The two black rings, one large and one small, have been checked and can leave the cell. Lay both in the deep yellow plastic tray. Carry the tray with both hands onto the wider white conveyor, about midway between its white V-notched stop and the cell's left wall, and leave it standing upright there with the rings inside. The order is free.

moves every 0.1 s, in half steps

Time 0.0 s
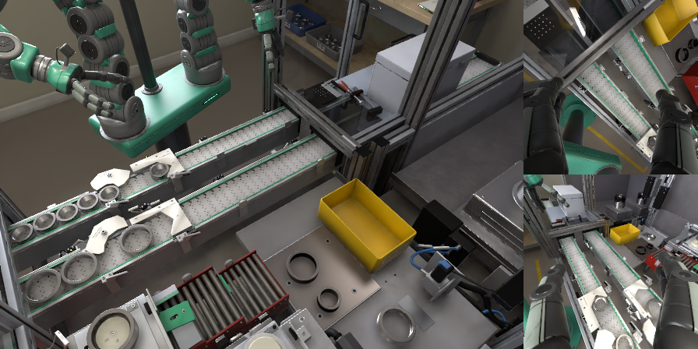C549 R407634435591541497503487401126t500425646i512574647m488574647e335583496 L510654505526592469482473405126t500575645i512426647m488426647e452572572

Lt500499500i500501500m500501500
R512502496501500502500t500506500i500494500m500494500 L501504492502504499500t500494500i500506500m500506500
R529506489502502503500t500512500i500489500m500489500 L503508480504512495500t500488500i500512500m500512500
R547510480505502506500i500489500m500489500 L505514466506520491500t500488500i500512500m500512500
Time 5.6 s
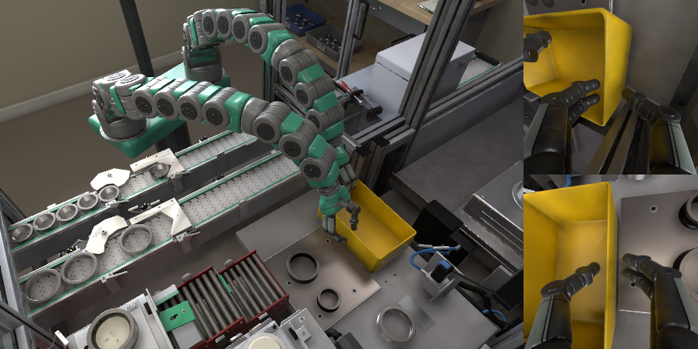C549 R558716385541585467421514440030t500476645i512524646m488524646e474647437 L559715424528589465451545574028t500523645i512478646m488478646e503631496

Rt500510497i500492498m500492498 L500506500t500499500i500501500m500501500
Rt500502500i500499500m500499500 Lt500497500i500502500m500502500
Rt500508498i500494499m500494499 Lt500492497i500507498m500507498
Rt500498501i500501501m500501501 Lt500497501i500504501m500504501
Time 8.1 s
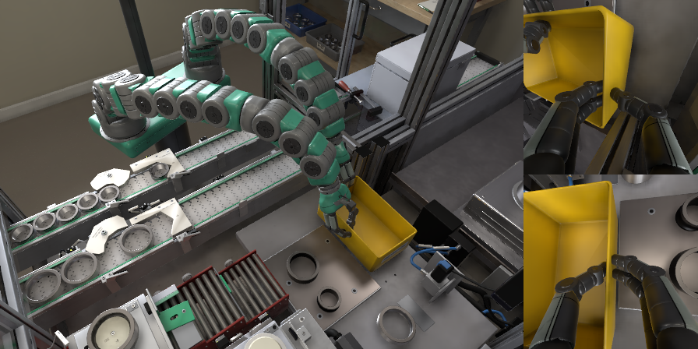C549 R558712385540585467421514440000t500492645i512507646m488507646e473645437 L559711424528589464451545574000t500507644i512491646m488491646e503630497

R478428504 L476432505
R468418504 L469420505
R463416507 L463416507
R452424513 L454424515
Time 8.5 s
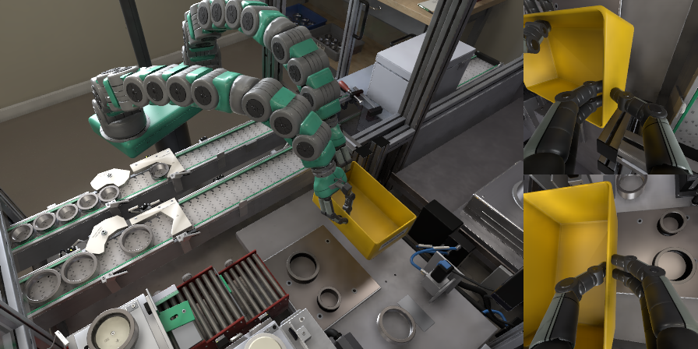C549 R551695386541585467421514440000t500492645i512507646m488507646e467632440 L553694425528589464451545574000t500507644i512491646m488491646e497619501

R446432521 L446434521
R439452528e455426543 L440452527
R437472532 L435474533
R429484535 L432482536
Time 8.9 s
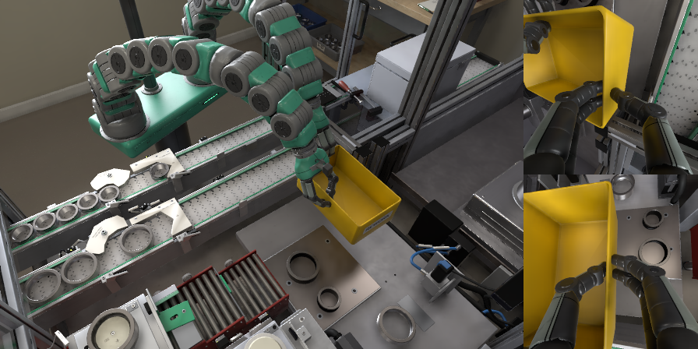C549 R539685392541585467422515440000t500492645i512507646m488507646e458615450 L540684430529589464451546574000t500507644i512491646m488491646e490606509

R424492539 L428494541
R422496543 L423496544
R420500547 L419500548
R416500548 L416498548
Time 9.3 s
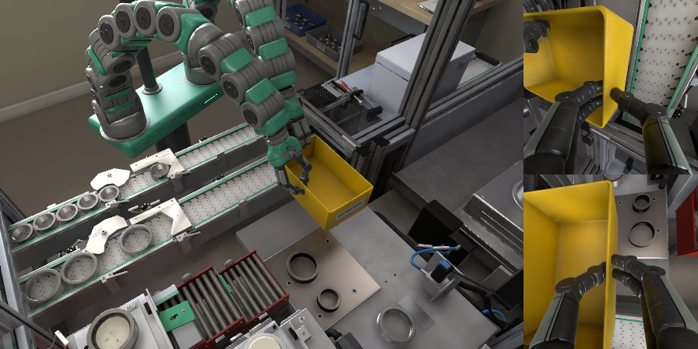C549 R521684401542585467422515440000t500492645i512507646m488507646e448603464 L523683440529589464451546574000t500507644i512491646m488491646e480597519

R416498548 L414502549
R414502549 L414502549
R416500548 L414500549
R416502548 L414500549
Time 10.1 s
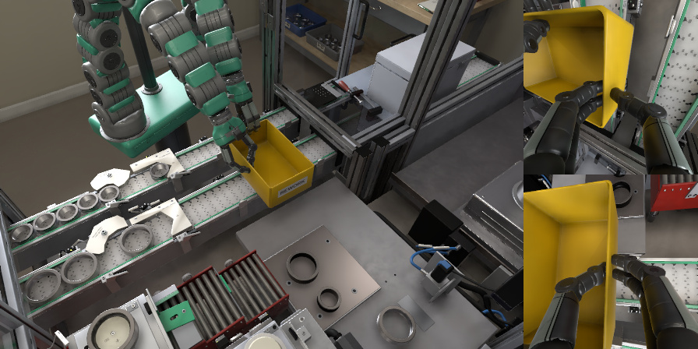C549 R486686421541585467422515440000t500492645i512507646m488507646e422590482 L488685459529589464451546574000t500507644i512491646m488491646e453587535

R464522519 L463522520
R478520511 L477520512t500479487
R491512504501498502500 L489512506
hold
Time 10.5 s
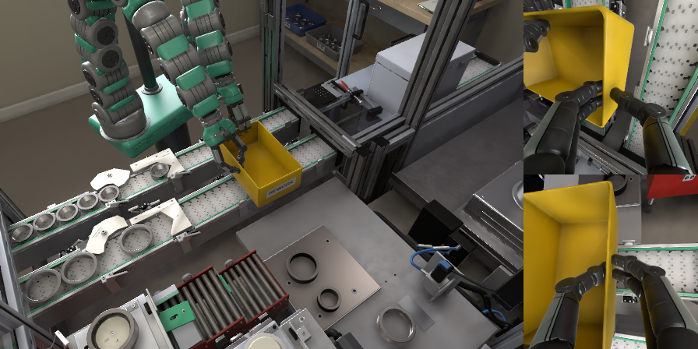C549 R481690424541585467422514440000t500492645i512507646m488507646e419590482 L482689463528589465451545574000t500507643i512491646m488491646e449588536

hold
R503508498 L499510498
R502520499 L500520500
R502526499500500500500 L500524500
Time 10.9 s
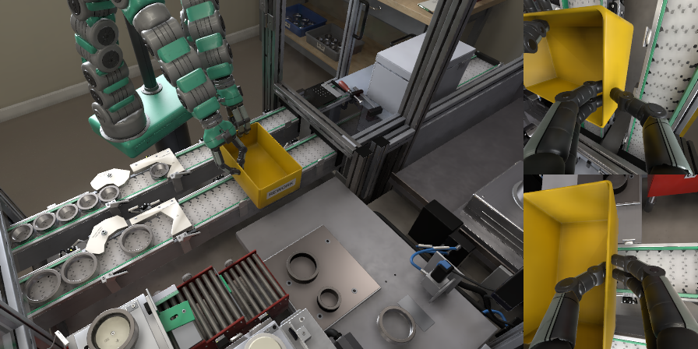C549 R481692424541585468422514439000t500492645i512507646m488507646e419591481 L482691462528589465451545574000t500507643i512491646m488491646e449589535

R502524499 L500524500
R500514500
L501504502
L500500500
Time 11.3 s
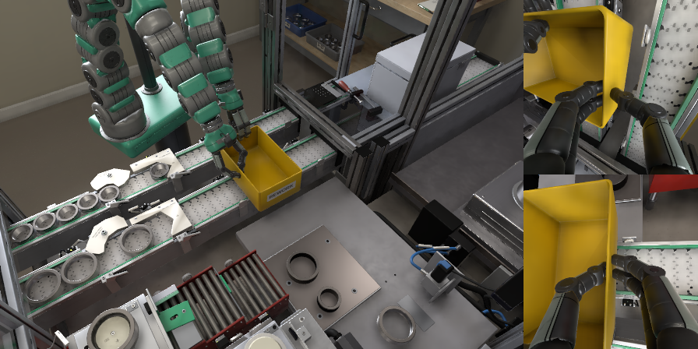C549 R481695424541585467422514439000t500492645i512507646m488507646e420592480 L482694462528589465451545574000t500507643i512491646m488491646e448591533

Lt500479488i500522488m500521489
Rt500520489i500486493m500485493 L500500500t500484492i500517492m500516493
R500502500t500507497i500495498m500495498 Lt500494498i500506498m500506498
Rt500499500i500501500m500501500 Lt500501500i500499500m500499500
Rt500499500i500501500m500501500 Li500499500m500499500
Rt500498500i500502500m500502500 Lt500501499i500498499m500498499
Ri500502500m500502500 Lt500502499i500498499m500498499
Rt500494500i500506500m500506500 Lt500506500i500494500m500494500
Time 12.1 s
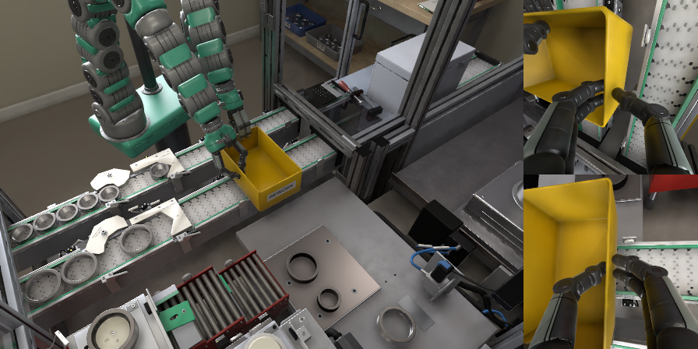C549 R481695424541585468422514439004t500489646i512510646m488510646e420592480 L482694462528589465451545574005t500510644i512488646m488488646e448591533

Rt500490499i500509500m500509500 Lt500510500i500492500m500493500
Rt500492500 Lt500509501
Lt500506501i500496500m500497500
hold
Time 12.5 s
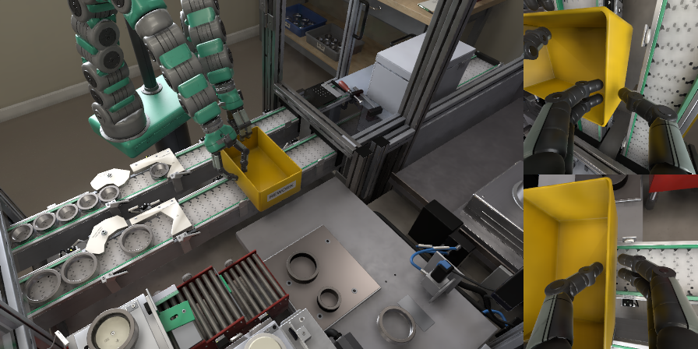C549 R481695424541585468422514439021t500480645i512518646m488519646e420593480 L482694462528589465451545574021t500520645i512481646m488482646e448591533

Lt500501501
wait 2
R500484500t500494500i500506500m500506500 L500494500t500506500i500493500m500493500
R502468499t500488500i500512500m500512500 L500486500t500512500i500488500m500487500
R502452499t500484500i500517500m500516500 L500478500t500517500i500483500m500483500
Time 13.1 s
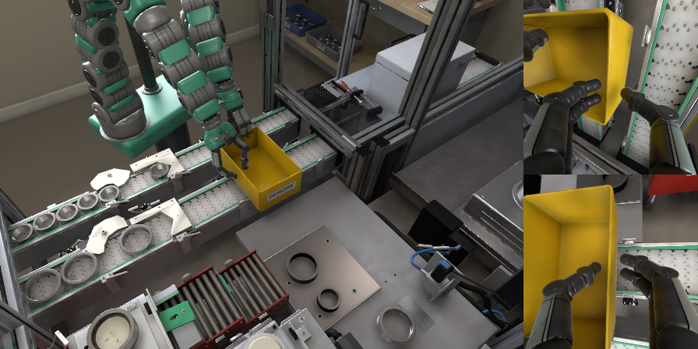C549 R481692424541585468422514439030t500475646i512523646m488523646e420591481 L482693462528589464451545574031t500525645i512476646m488477646e449590534

R505440494t500482500i500519500m500518500 L500474500t500518500i500481500m500481500
R518442474500498503500t500481500i500519500m500519500 L500470500t500519500i500481500m500481500
R531458455499496506500t500481500i500519500m500520500 L501466502t500519500i500481500m500481500
R543474441498494504500t500481500i500519500m500520500 L505462504t500519500i500481500m500481500
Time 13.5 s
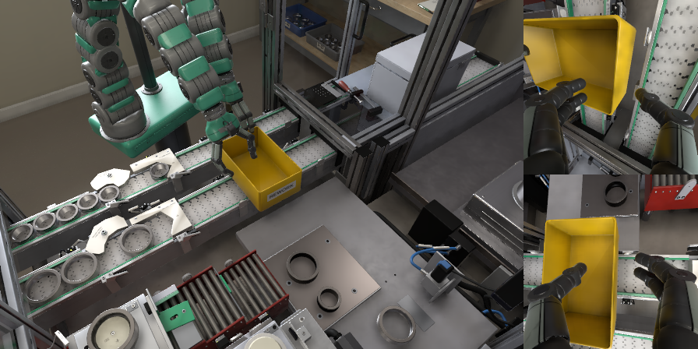C549 R484680419539586468422512438074t500454646i512545646m488545647e422588482 L482686463528589464451545574075t500547646i512455647m488455647e449587537

R548490434498494504500t500483500i500517500m500517500 L510460510t500516500i500481500m500481500
R550498433498496504500 L516464521t500516500i500484500m500484500
R549508431497496502500 L519468528t500516500i500486501m500486501
R547518433497494502500 L520470530t500512500i500489500m500489500
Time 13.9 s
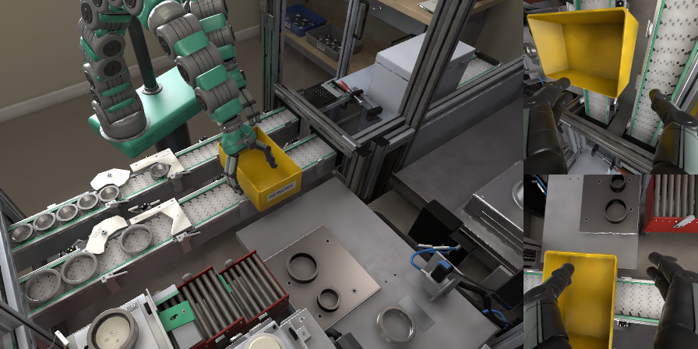C549 R495680404536588468424508435106t500437646i512561647m488561647e432592470 L485678467528589464451545574117t500568646i512433647m488433647e451583544

R547526435498494501500 L523472531i500493500m500493500
R545534437498496501500 L523476531t500503499
R543542441497496502500 L521478529
R543546443497494502500 L519478526t500501500
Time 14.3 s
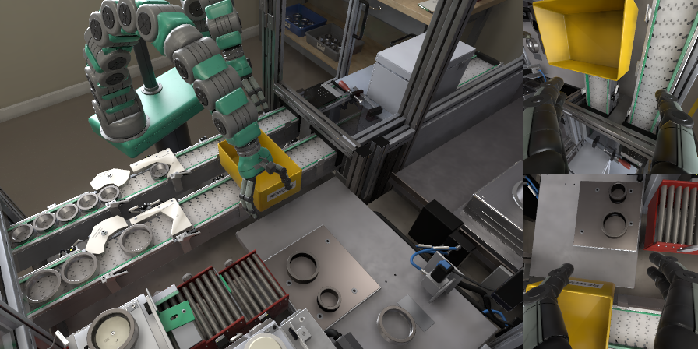C549 R505686390534589469426505433107t500437646i512561647m488561647e441601455 L490672473528589464451545574126t500574645i512426647m488426647e454580552

R538554447497496502500 L517480522
R537554450496496501500 L514484519
R534560452498496501500 L512486516
R534560452497496500500 L510488513
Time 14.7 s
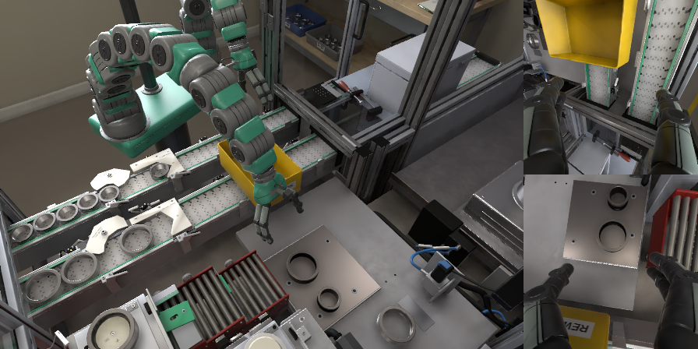C549 R513698379532590470429502430107t500437646i512562647m488561647e449614443 L493669478528589464451545574126t500575646i512426647m488426647e456579557

R529564456497496500500 L507492510
R527556465 L505496506
R521550472497498500500 L502498503
R514538479 L501498502
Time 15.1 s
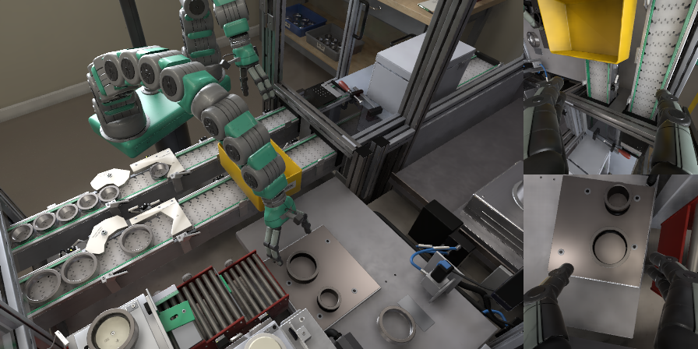C549 R518711371532590469430500429107t500437646i512562647m488561647e453626433 L494667479528589464451545574126t500575646i512426647m488426647e457578559

R512526486
R507512492 L501500502
R503504498500500500500 L501500502
R502502499
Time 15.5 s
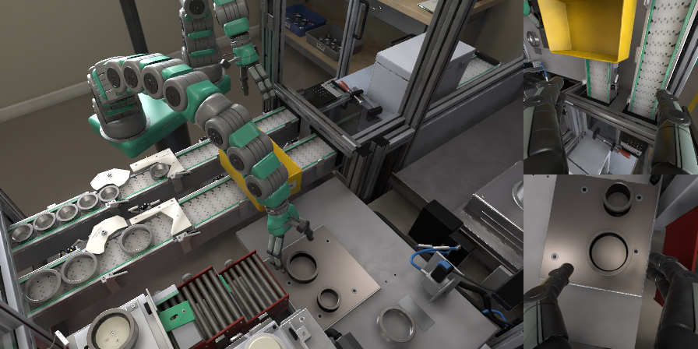C549 R520714369532590469430500428107t500437646i512562647m488561647e454630431 L495667479528589464451545574126t500575646i512426647m488426647e457578559

hold
hold
hold
R506516495t500504500i500497500m500498500
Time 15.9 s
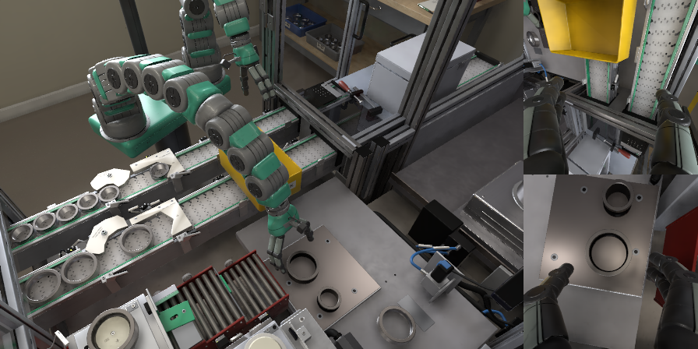C549 R520715369532590469430500428107t500437646i512561647m488561647e454630431 L495667480528589465451545574126t500575646i512426647m488426647e457578559

R513532490t500505500
R518544487t500511501i500492501m500493501
R518548487t500501500i500498500m500499500
R513538488t500507501i500493501m500494501
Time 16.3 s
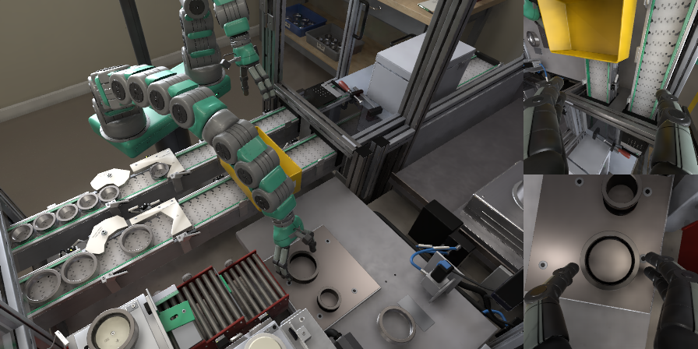C549 R524724366531590470430500428096t500444646i512556647m488557647e457638427 L495667480528589465451545574126t500575646i512426647m488426647e457578559

R510524490t500496499i500502499m500501499
R505514496
R502506499t500495499
Ri500502500m500502500
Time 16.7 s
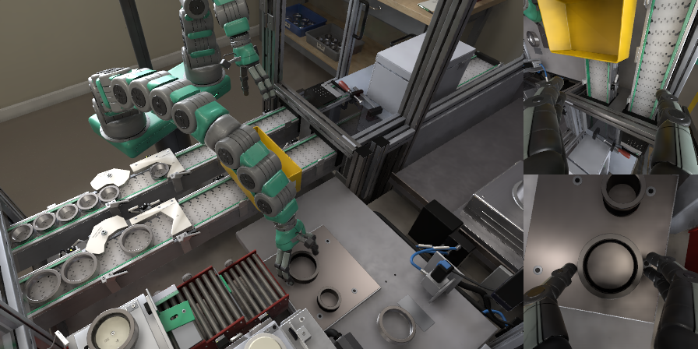C549 R525726366531590469430500428100t500441646i512558646m488557646e458641425 L495667480528589465451545574126t500575646i512426647m488426647e457578559

Rt500504500i500496500m500497500
Rt500510500i500490500m500491500
Rt500513500i500487500m500487500
Ri500487500m500487500
Rt500500501i500496501m500496501
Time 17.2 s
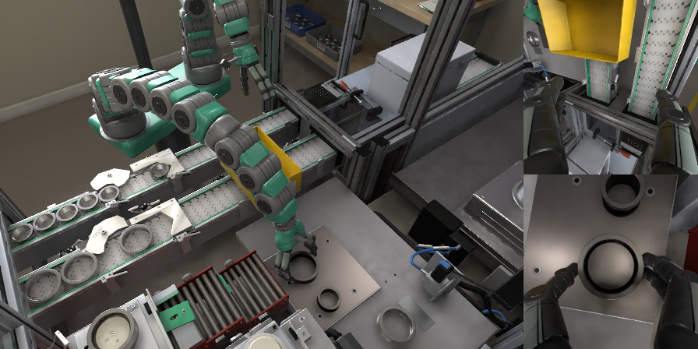C549 R525726365531590469430500428085t500448646i512550646m488550646e458641425 L495667479528589465451545574126t500575646i512426647m488426647e457578559

Rt500512500i500487500m500490501
Rt500525498i500478499m500482500
Rt500530497i500475498m500478499
Rt500533495i500471497m500475498
Ri500471496m500475498
hold
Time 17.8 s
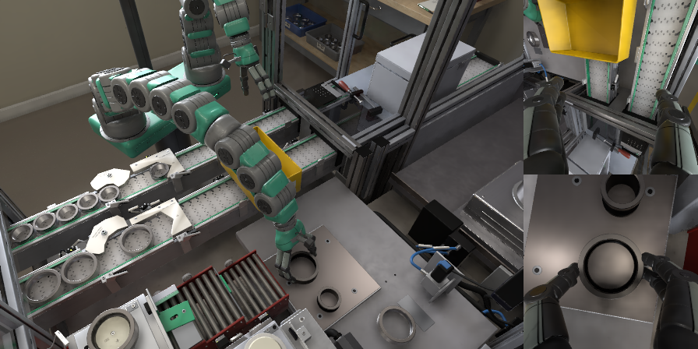C549 R525726365531590469430500428082t500450646i512549647m488549646e458641425 L495667480528589465451545574126t500575646i512426647m488426647e457578559

hold
hold
R500482500
R498456501500498500500
R496428505499492498500
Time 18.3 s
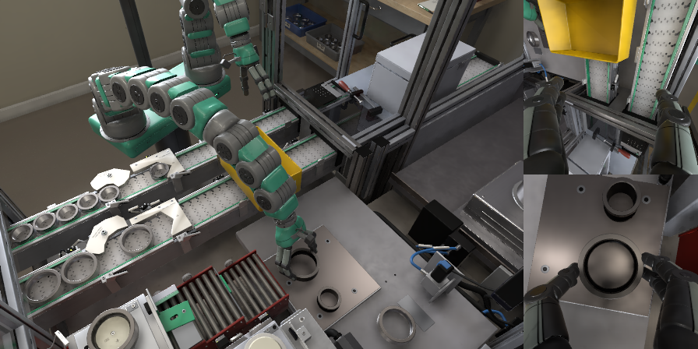C549 R525720366532590469431499427082t500449646i512549646m488548646e457639426 L495667479528589465451545574126t500575646i512426647m488426647e457578559

R494408512500484500500
R491398522501476502500
R488398534502470499500
R481406544502466499500
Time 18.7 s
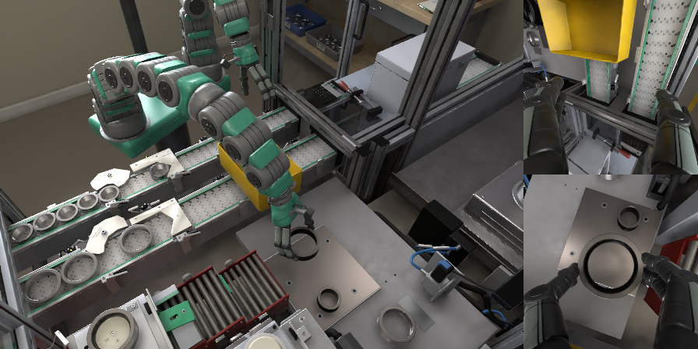C549 R522700371538589476446500416082t500449646i512549646m488548646e451624429 L495667479528589465451545574126t500575646i512426647m488426647e457578559

R477412552501462502500
R477424562501462502500
R472436570500462500500
R468448578501462502500
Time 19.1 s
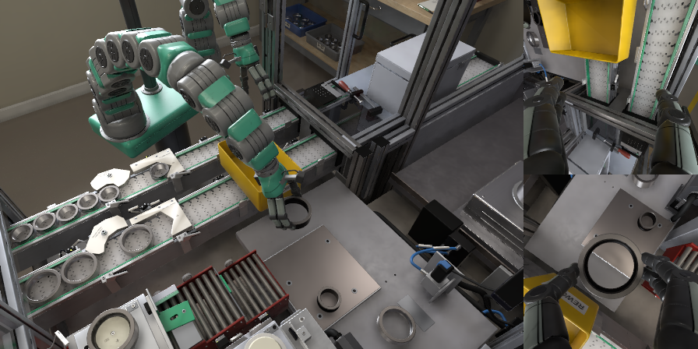C549 R517685385543589487471499404082t500449646i512549646m488548646e443609437 L495667479528589465451545574126t500575646i512426647m488426647e457578559

R468456584501462502500
R464468589501462502500
R463476595501462502500
R461486599502462503500e470464550
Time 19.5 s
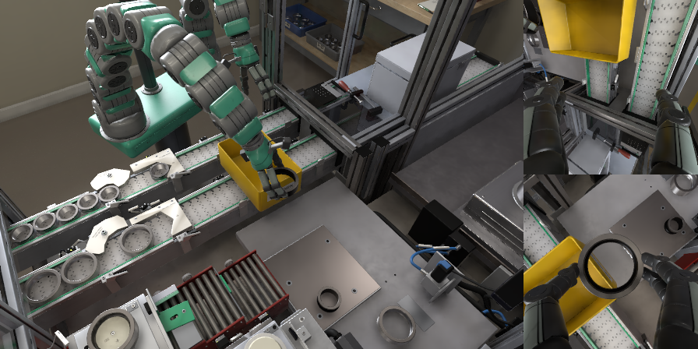C549 R509679405545589498499499400082t500449646i512549646m488548646e435598447 L495667479528589465451545574126t500575646i512426647m488426647e457578559

R460492600504462502500
R458498598503464500500
R461504599501466502500
R463506595501468502500
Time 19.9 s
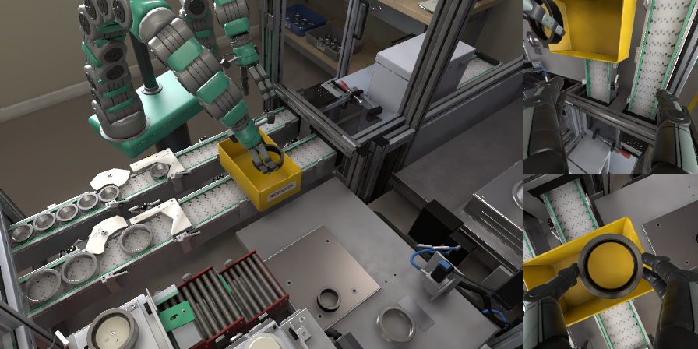C549 R500679427544589510524499403082t500449646i512549646m488548646e428591458 L495667479528589465451545574126t500575646i512426647m488426647e457578559

R464512586502472503500 L500500500
R471506569502478503500
R478506551501482502500
R490504530
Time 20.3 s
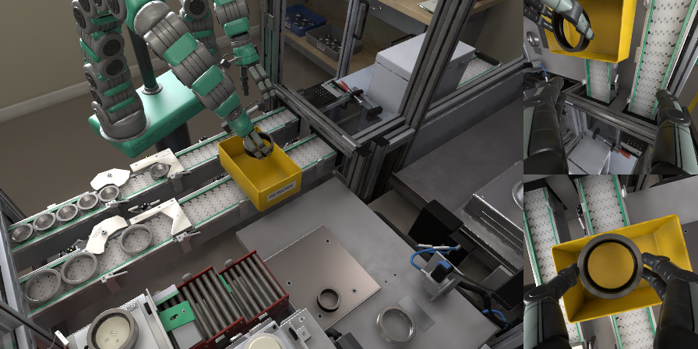C549 R495682440542589517538499408082t500449646i512549646m488548646e423589465 L495667480528589465451545574126t500575646i512426647m488426647e457578559

R497502512501496502500
R498500504
R498498501
hold
hold
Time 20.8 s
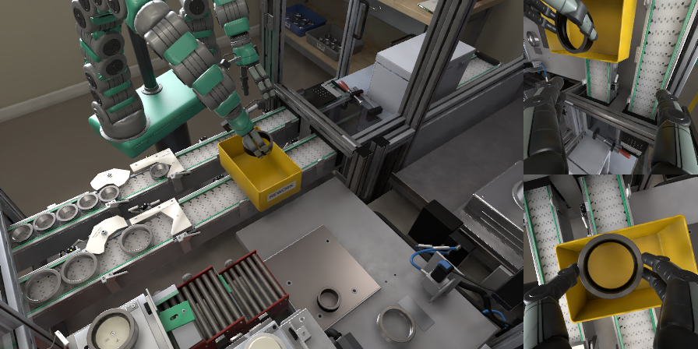C549 R494682441541590517539500408082t500449646i512549646m488548646e423589465 L495667480528589465451545574126t500575646i512426647m488426647e457578559

R499516498
R499536498500498500500
R497552500
R498564501
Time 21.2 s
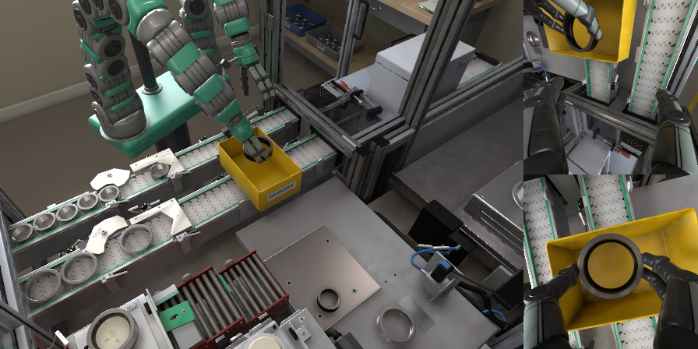C549 R494689441541590518540500408082t500449646i512549646m488548646e425592463 L495667479528589465451545574126t500575646i512426647m488426647e457578559

R498568501
R499564498
R498552501
R498540501
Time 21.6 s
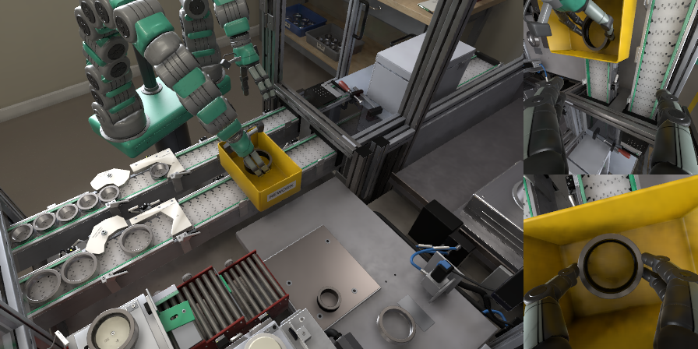C549 R494703441541590518540500408082t500449646i512549646m488548646e428599457 L495667479528589465451545574126t500575646i512426647m488426647e457578559

R498526501
R500518500
hold
hold
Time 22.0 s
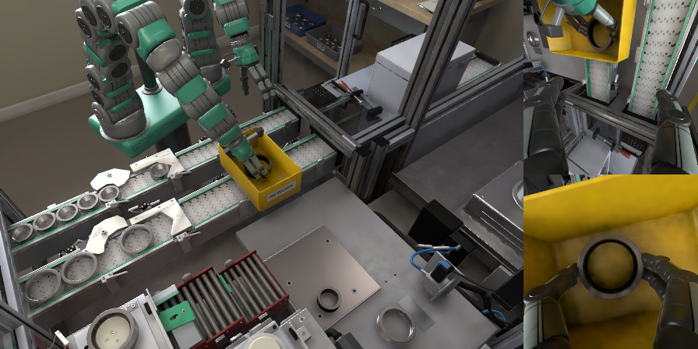C549 R494707441541590517540499408082t500449646i512549646m488548646e428601456 L495667480528589465451545574126t500575646i512426647m488426647e457578559

R500498500500500500500
hold
hold
hold
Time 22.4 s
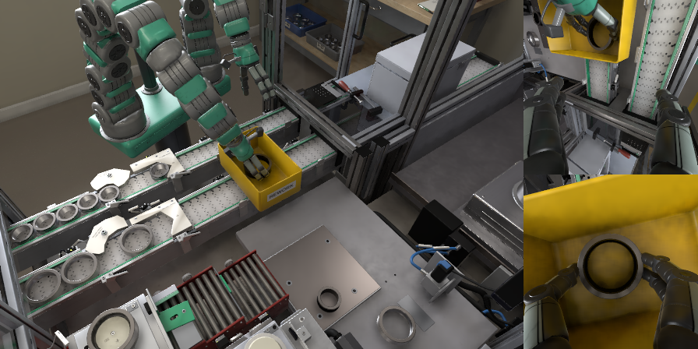C549 R494707441541590517540499408082t500449646i512549646m488548646e428601457 L495667479528589465451545574126t500575646i512426647m488426647e457578559

R502500499t500527497i500475497m500480498
Rt500512500i500490500m500491500
R500500500t500499500i500501500m500501500
hold
Rt500499500i500502500m500502500
